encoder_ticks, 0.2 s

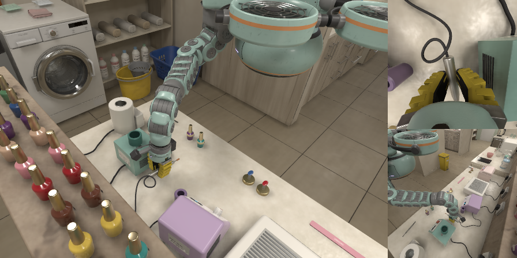R joints -30 25 -25 5 -14 -31 -147, 443 447 56, 6 7 -100, 70 -71 -1, 16. Torso joints 541. Camera 354 1017 732, -3 -76 -65, -100 0 5
1706,2337,1763,2100,1894,1690,372,16,541

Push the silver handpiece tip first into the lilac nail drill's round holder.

1817,2327,1665,2106,1778,1696,426,11,541
